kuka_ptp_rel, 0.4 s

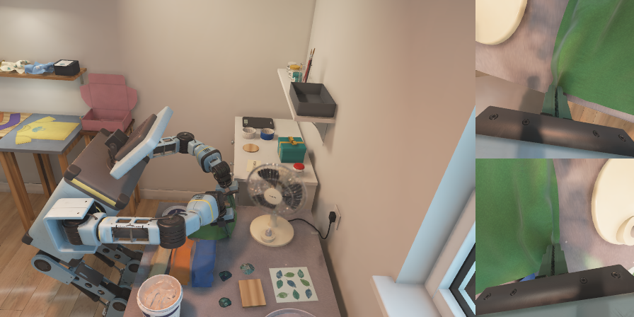R joints 131 8 -104 81 -100 69 -14, 611 24 25, 33 7 -94, 94 0 33, 3. L joints 120 45 -89 96 -107 73 -37, 624 228 23, 33 -7 -94, -95 1 -33, 3. Torso joints 271. Base. Camera 631 -1145 1129, 0 86 -52, 100 3 6

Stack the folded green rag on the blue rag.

R: PTP_REL {A1 -2.84, A2 -3.59, A3 3.03, A4 -12.33, A5 10.71, A6 6.43, A7 -11.46}
R: GRIP(4.4)
L: PTP_REL {A1 0.43, A2 -5.61, A3 0.27, A4 -11.04, A5 9.33, A6 7.70, A7 -6.44}
L: GRIP(3.9)
